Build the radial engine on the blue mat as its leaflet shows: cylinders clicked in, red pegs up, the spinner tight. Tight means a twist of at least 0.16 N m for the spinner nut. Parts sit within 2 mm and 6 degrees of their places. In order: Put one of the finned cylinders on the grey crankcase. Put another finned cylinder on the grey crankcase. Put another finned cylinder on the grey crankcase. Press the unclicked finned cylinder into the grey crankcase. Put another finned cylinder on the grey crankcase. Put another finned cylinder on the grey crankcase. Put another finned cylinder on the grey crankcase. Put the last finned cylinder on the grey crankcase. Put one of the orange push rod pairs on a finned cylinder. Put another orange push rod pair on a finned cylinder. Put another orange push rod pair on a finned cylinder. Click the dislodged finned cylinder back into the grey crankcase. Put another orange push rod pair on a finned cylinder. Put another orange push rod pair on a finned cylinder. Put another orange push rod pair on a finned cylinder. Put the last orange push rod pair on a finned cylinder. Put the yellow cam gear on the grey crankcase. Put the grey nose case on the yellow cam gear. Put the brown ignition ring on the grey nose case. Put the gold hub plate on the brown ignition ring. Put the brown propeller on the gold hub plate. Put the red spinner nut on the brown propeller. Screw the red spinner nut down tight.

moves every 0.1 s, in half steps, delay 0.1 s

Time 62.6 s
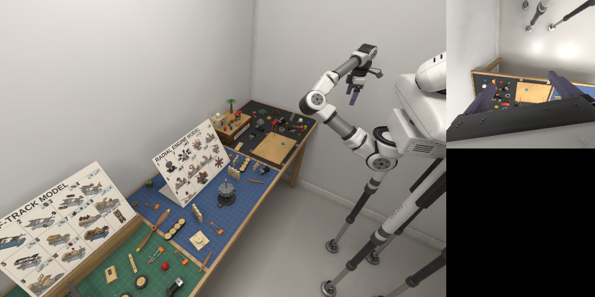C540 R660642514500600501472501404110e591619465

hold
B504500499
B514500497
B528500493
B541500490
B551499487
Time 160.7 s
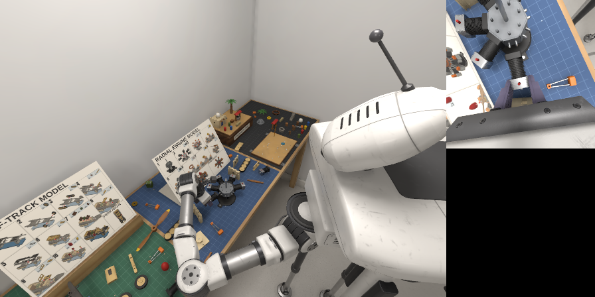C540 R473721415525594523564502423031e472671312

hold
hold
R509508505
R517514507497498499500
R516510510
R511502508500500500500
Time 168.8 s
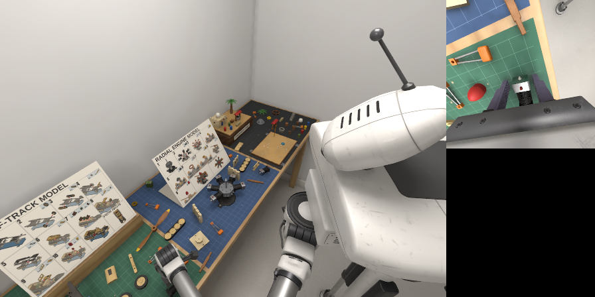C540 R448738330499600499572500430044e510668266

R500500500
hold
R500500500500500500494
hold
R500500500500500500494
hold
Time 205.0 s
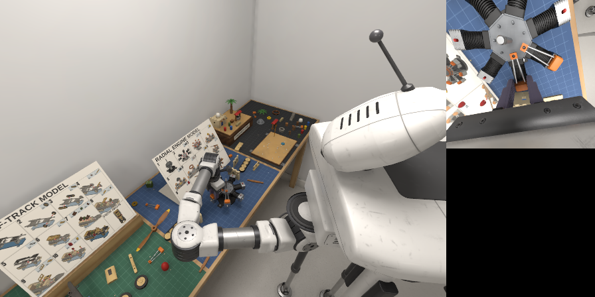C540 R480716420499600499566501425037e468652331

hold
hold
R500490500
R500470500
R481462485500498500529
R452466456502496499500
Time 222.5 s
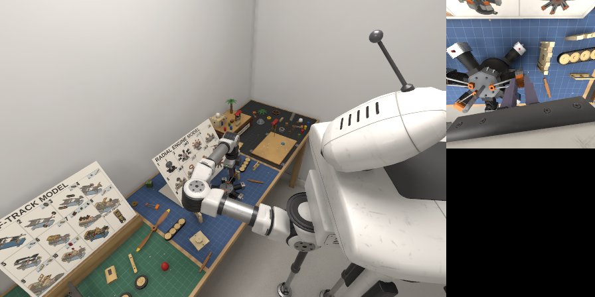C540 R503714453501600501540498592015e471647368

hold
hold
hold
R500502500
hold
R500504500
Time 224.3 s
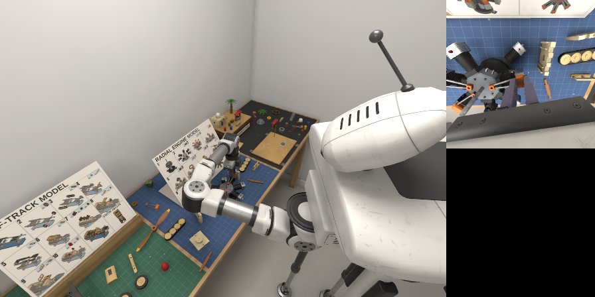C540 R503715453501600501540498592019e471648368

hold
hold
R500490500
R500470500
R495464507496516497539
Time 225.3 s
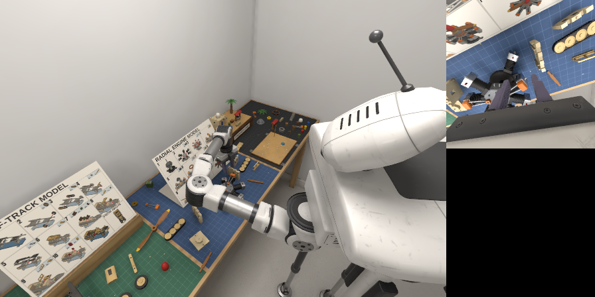C540 R496713462508599485588500548066e475652381

R471528527487566495500
R482520518490544498500
R491510509496524500500
R495504504498510501500
hold
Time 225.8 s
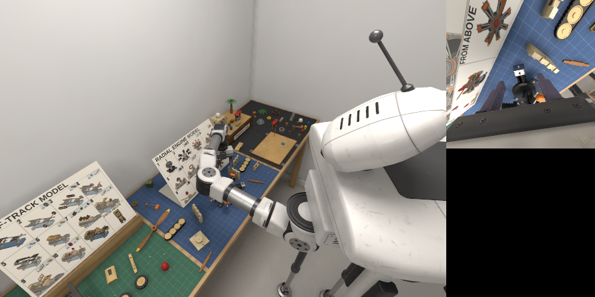C540 R491717466503597475599500513066e480655391

hold
hold
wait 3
R499516498500500500494
R499536494
R499556489502498499500
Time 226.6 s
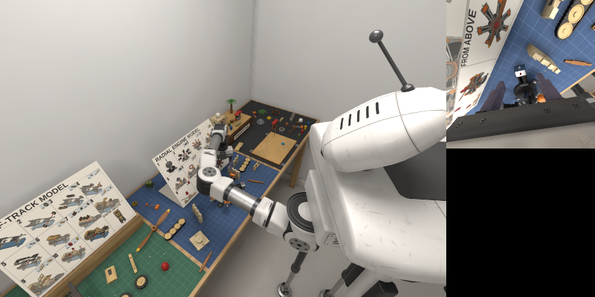C540 R491721465503597475599501513066e480657391

R500566487
R501560488501500502494
R502544490
R501530493500500500494
R501524493
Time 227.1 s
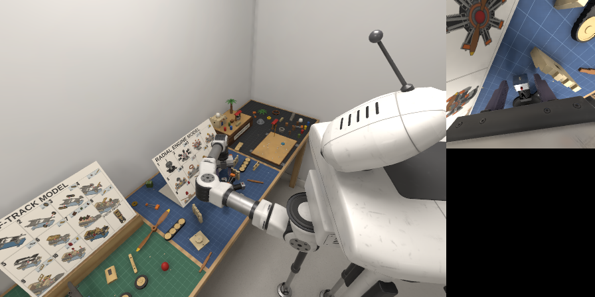C540 R491734463502597476599501513048e478664389

R500514496502500499497
hold
R500498500500500500500
hold
R501500502500500500494
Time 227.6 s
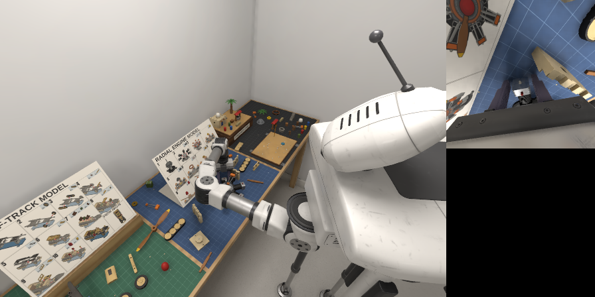C540 R491737462503597476599501513045e478664388

hold
R500500500500500500494
hold
R500500500500500500494
hold
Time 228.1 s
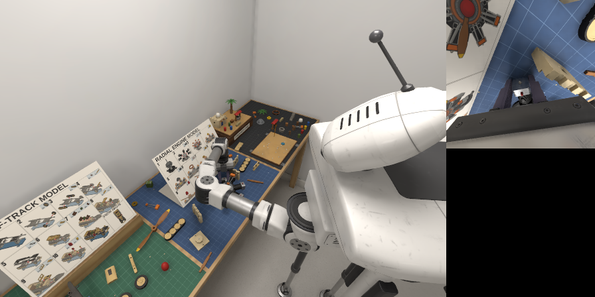C540 R491737462503597476599501513032e478664388

R498498501500498500500
R492486497500492500500
R486474494500486500494
R477470489500476500500
R470470488500468500500
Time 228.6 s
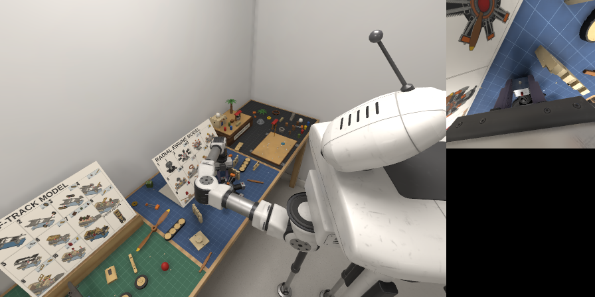C540 R489733461505597477598500521031e477662386

R468466489500468500500
R475462490499472498500
R480464490500480500500
R486470494498486501500
R492484497
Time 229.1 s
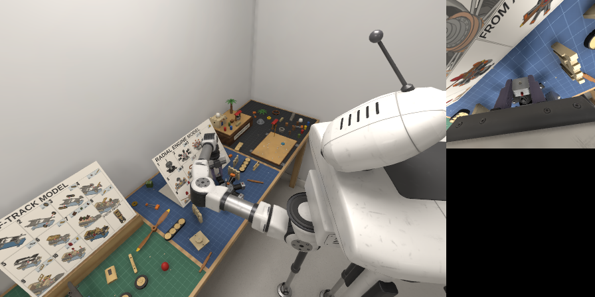C540 R482724458510597479590500545031e474658381

R497494499
R500500500500500500500
R500500500
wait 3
R502500495500498500500
R503500488
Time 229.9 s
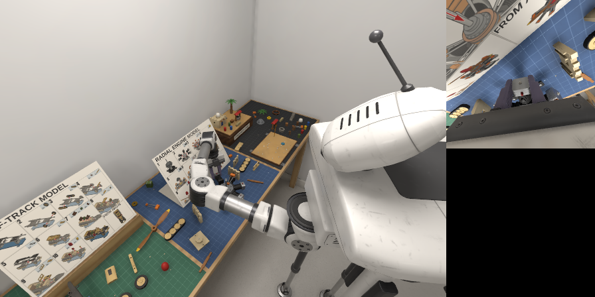C540 R482723458511597478588500547031e474658380

R505500487
R506500488
R506500490
R506500488
R506500488
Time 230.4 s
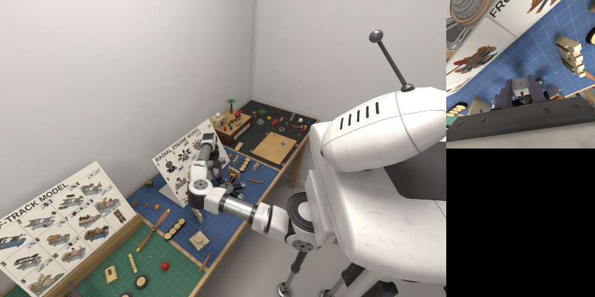C540 R483723454511597478588500547031e473657377

R506500488e495506485
R506500490
R507500488500500500500
R509500482
R512502479
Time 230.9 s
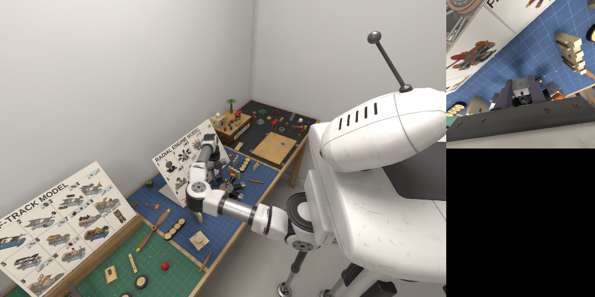C540 R484722453510598481588500547031e472658374

R515504475
R517504472
hold
hold
R511502481
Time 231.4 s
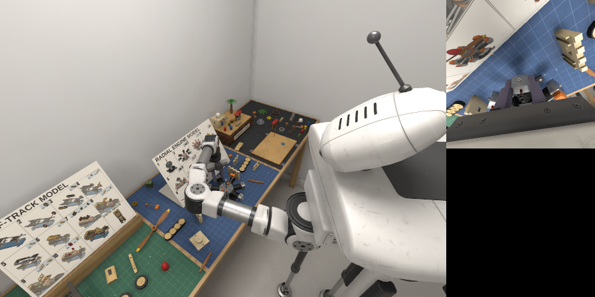C540 R485723452510598481588500548031e471657373

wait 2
R509502487
R505502491
R503502496
R500502500
hold
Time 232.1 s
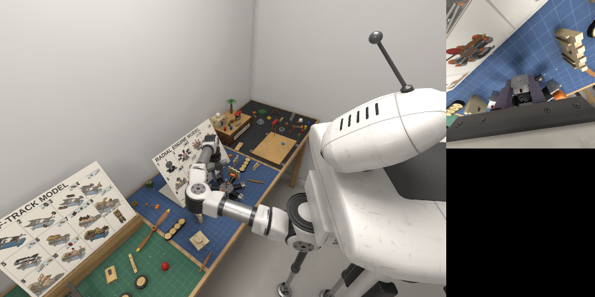C540 R485723451510597480588500547031e472658374

R498502501
hold
hold
R500500500500500500500
hold
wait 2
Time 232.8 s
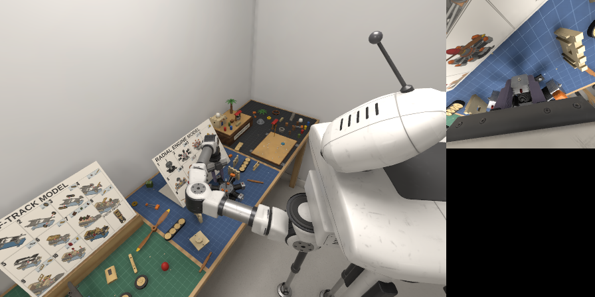C540 R485722451511597480588500547031e472658374

R499500503500500500511
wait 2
R500500500
R500494500
R498476501497500499500
R497448499497500499524
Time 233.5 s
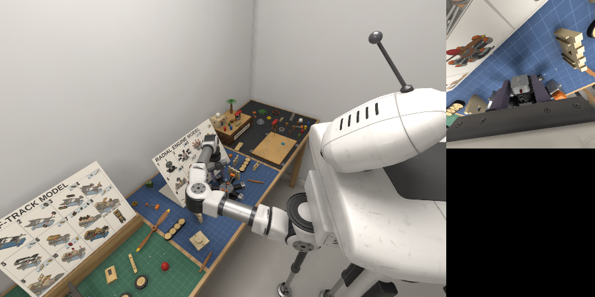C540 R484721452511597479588500547042e472657374

R491416491
R477410471
R453442436
R436480409500500500500e482464404
R430502396e485470396
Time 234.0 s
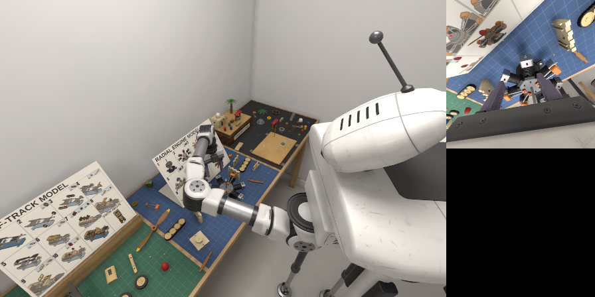C540 R477704442511597479588501547066e470646361

R429508394e490484401
R428512397
R428514397
R430514396
R428512397500500500500
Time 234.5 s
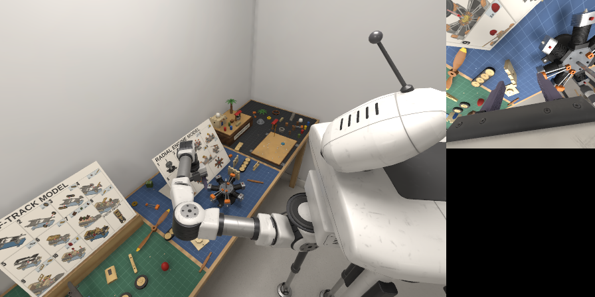C540 R458707413511597479588501547066e468645335

R426512398
R424512412502508499500
R422512444505530502500
R425510478508554503500
R435508509511578504500
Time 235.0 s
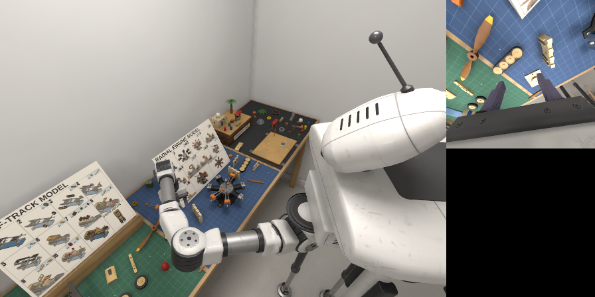C540 R437710392507598480594500533066e470647322

R443506530515594504500
R447504546516600501500
R448504554514602498500
R449506556513602496500
R451506555513600494500
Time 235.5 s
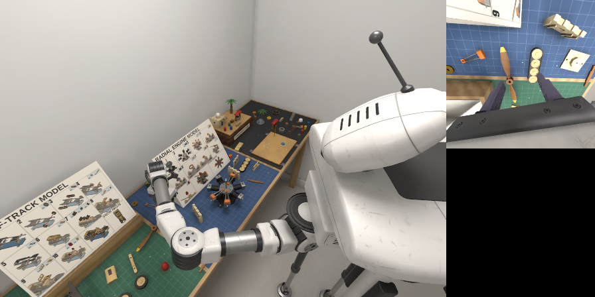C540 R422711402494600492585501448066e468652328

R451504555511600490500
R453506554507602488500
R455506553505602487500
R457508550503596488500
R465512542502582490500
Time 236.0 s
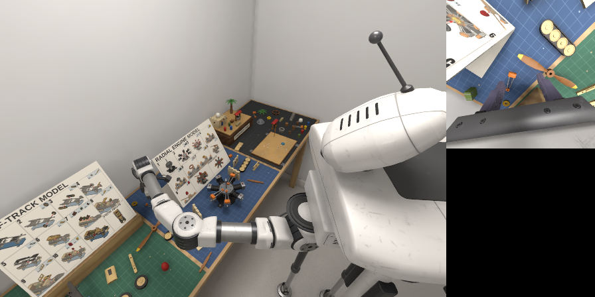C540 R409712416503600501509501400066e467658351

R475520530501562493500
R487526515500532496500
R495524504
R499514498
hold
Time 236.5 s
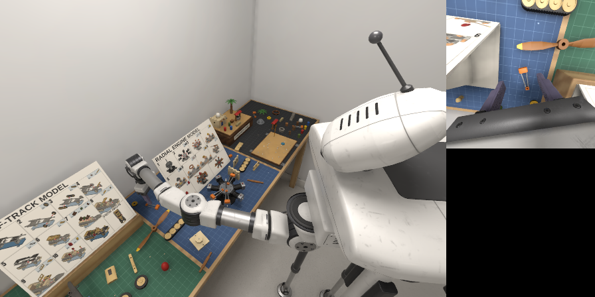C540 R404717421508600499473501404066e468661363

hold
hold
hold
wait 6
R498516496499500503494
R496536495
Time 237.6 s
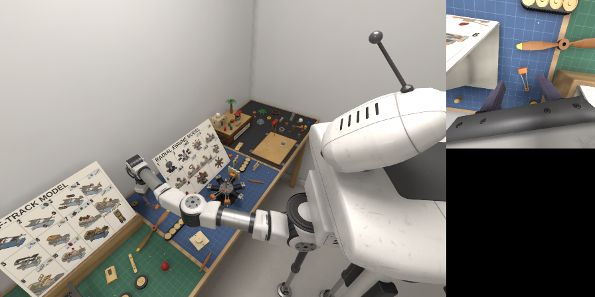C540 R404718421507600499473501404066e468662362

R496556495498500501500
R498564496498500501500
R501558497498500501494
R501542497
R502532499501500502494
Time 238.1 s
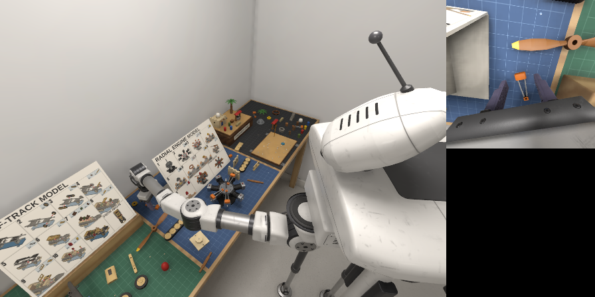C540 R403733420506600498473499404054e468669363

R502524499
R500514500500500500494
R500504500
R500500500500500500497
hold
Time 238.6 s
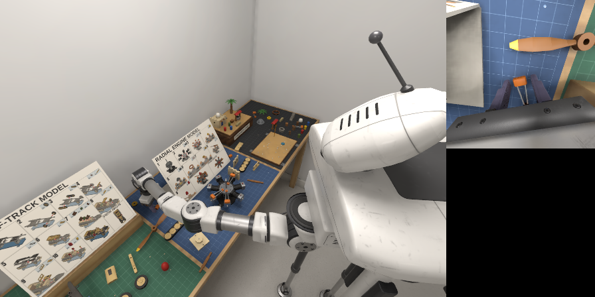C540 R404737420506600498473500404039e468670363

R500500500500500500494
hold
R500500500500500500494
hold
R500500500500500500494
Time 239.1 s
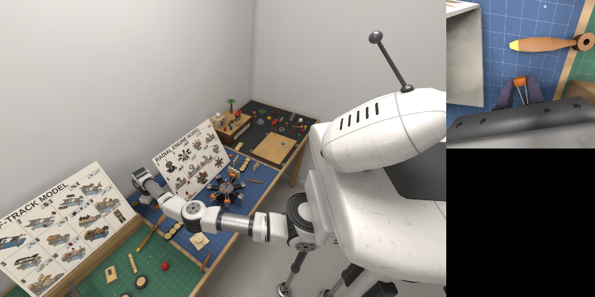C540 R404737420506600498473500404027e468670363

hold
R500496500
R500482500
R500464500500500500494
R500442500
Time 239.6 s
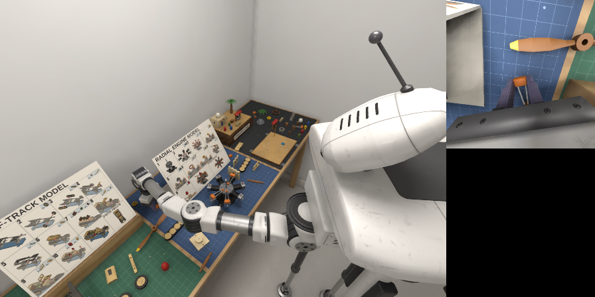C540 R404733420506600498473500404026e468668362

R500426500500498500500
R506426495501490497500
R516438488505478496500
R536458478510456493500
R558474474513436494500
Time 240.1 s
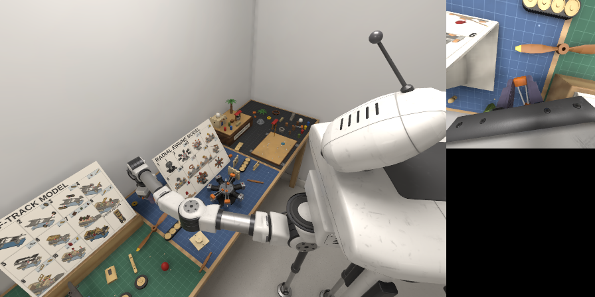C540 R406717418507600501485502401026e466660351

R583482480511422495500
R604482494507418497500
R610484511501422497500
R606488526495428498500
R604492541492432497500
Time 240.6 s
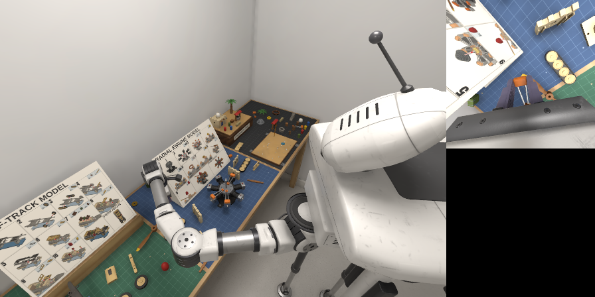C540 R431712417504599513553509415026e468657327

R606494553491432495500
R603492561493430495500e496482542
R598492566495426494500
R596490569497422495500
R592490571498418496500
